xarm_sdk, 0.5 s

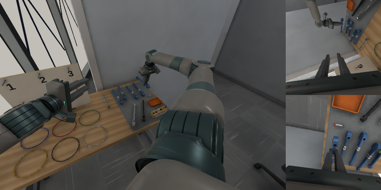R 457 -834 65, 24 -12 -96, 53 85 3, 9. L 528 -374 314, 25 -94 -21, 8 24 -97, 28. Camera 93 -81 626, 35 -69 -63, -89 -45 0
right.set_servo_cartesian([456.6, -833.9, 65.2, 178.2, 15.5, 147.7])
right.set_gripper_position(61)
left.set_servo_cartesian([528.1, -374.0, 314.5, -102.3, 7.5, -166.8])
left.set_gripper_position(187)

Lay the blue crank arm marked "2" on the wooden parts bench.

right.set_servo_cartesian([456.4, -839.9, 17.9, 180.0, 16.3, 147.6])
right.set_gripper_position(0)
left.set_servo_cartesian([528.0, -374.0, 314.4, -102.3, 7.5, -166.9])
